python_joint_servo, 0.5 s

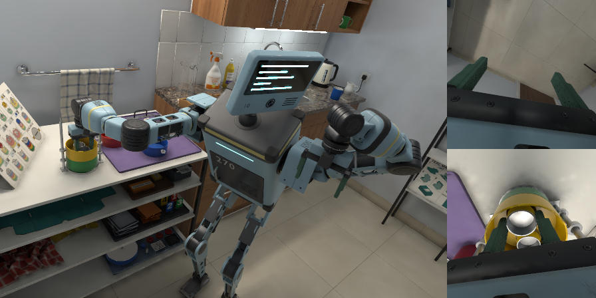R joints 121 1 93 97 -92 -87 9, 385 -597 104, 0 0 -100, 96 -29 0, 47. L joints 31 123 40 112 -40 109 -137, 305 342 425, 0 0 -100, 0 100 0, 110. Torso joints 384. Base. Camera 1134 427 921, -78 -38 -50, -53 82 20
right.servo_j([2.109, 0.022, 1.616, 1.697, -1.604, -1.520, 0.149])
right.gripper.move(0.047)
left.servo_j([0.535, 2.147, 0.705, 1.961, -0.706, 1.898, -2.393])
left.gripper.move(0.110)
torso.move(0.384)
base.move(0.000, 0.000, 0.000)

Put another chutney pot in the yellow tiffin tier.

right.servo_j([2.094, 0.022, 1.629, 1.697, -1.587, -1.509, 0.157])
right.gripper.move(0.037)
